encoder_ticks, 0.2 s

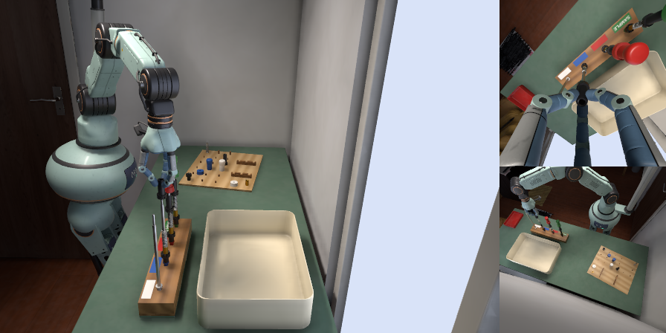R joints 58 42 61 1 75 -78, 329 -533 320, -4 -2 -100, 94 34 -4, 12, tips 0 -15 147, 12 7 146, -12 6 146. Torso joints 319. Base. Camera 527 -1444 776, 3 91 -41, 100 -2 3
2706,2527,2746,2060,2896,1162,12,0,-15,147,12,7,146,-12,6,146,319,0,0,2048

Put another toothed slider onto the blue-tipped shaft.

2705,2535,2770,2060,2864,1163,0,0,-5,142,4,-1,141,-3,-1,141,319,0,0,2048
